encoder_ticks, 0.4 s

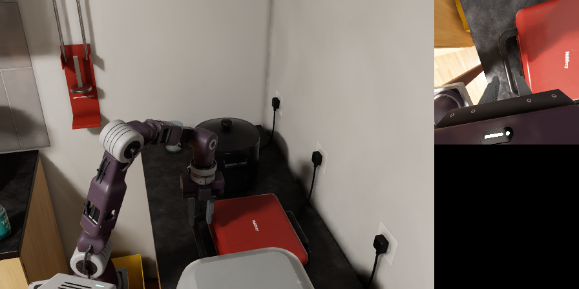R joints 17 15 55 110 -12 64 -48, 400 105 1090, -7 0 -100, 100 0 -7, 38. Camera 234 -841 1936, 19 83 -53, 98 -22 0
2246,2224,2669,3304,1917,2778,1499,38

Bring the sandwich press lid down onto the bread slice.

2253,2207,2676,3247,1936,2847,1479,38
